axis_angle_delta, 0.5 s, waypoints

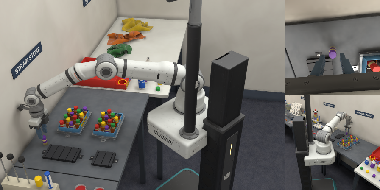R 488 603 77, 1 0 -100, 59 -81 0, 36. Base. Camera -846 1051 1190, 63 -52 -57, -66 -75 -4

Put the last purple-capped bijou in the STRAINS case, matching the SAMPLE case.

position: 0.2 0.0 -2.7; rotation: 0.84 -0.54 -0.07 0.1
base: 0.0 0.0 0.0
